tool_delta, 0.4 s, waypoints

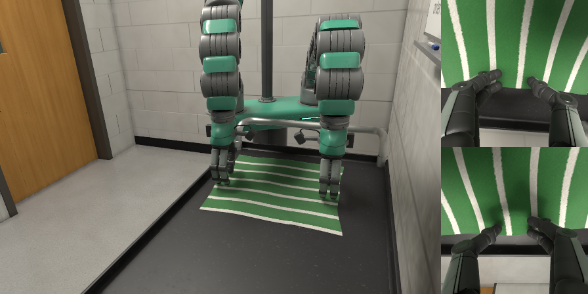R -7 380 722, 0 100 0, -36 0 -93, 42, tips 0 -30 146, 12 29 147, -12 29 147. L 232 379 631, 0 100 -1, 35 1 94, 42, tips 0 30 146, 12 -29 147, -12 -29 147. Camera 1252, -2 39 92, 100 6 0

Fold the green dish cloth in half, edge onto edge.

R500499507500500502501t500499500i500500500m500500500 L500500508500501501501t500501500i500500500m500500500
